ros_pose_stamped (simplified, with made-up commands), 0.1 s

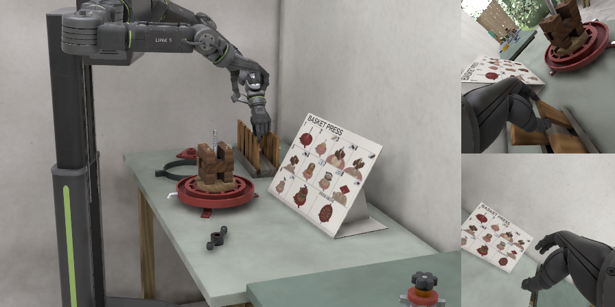R 492 -329 450, 20 19 -96, 89 38 26, 59, tips 12 4 105, 20 75 105, 6 75 106, -9 34 55, -18 33 50. L 474 264 140, 0 0 -100, -33 94 0, 22, tips 13 -15 105, 13 -63 106, 5 -37 63, -8 -34 56, -18 -33 50. Base. Camera 625 -2110 847, -10 95 -31, 99 11 1
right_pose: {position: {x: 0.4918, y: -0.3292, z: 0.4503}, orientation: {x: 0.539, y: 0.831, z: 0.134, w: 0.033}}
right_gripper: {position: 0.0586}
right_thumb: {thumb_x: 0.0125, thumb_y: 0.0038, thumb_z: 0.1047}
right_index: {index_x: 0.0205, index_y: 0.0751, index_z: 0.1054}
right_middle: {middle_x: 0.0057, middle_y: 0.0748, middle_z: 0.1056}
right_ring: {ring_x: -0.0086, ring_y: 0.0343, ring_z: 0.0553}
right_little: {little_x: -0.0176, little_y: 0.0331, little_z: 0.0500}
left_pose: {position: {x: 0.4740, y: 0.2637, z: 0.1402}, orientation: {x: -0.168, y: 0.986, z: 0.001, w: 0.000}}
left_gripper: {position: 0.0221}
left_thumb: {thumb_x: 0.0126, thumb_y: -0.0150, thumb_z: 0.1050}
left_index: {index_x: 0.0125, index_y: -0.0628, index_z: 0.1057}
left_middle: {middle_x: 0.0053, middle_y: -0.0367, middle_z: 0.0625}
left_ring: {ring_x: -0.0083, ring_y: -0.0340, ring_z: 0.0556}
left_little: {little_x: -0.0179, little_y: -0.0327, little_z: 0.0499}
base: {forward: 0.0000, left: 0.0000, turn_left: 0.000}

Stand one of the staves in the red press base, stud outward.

right_pose: {position: {x: 0.4916, y: -0.3290, z: 0.4504}, orientation: {x: 0.539, y: 0.831, z: 0.134, w: 0.033}}
right_gripper: {position: 0.0588}
right_thumb: {thumb_x: 0.0123, thumb_y: 0.0039, thumb_z: 0.1047}
right_index: {index_x: 0.0204, index_y: 0.0750, index_z: 0.1054}
right_middle: {middle_x: 0.0057, middle_y: 0.0750, middle_z: 0.1056}
right_ring: {ring_x: -0.0086, ring_y: 0.0343, ring_z: 0.0547}
right_little: {little_x: -0.0181, little_y: 0.0332, little_z: 0.0495}
left_pose: {position: {x: 0.4741, y: 0.2637, z: 0.1402}, orientation: {x: -0.168, y: 0.986, z: 0.001, w: 0.000}}
left_gripper: {position: 0.0071}
left_thumb: {thumb_x: 0.0136, thumb_y: -0.0230, thumb_z: 0.1030}
left_index: {index_x: 0.0135, index_y: -0.0549, index_z: 0.1037}
left_middle: {middle_x: 0.0053, middle_y: -0.0367, middle_z: 0.0605}
left_ring: {ring_x: -0.0083, ring_y: -0.0340, ring_z: 0.0536}
left_little: {little_x: -0.0177, little_y: -0.0327, little_z: 0.0497}
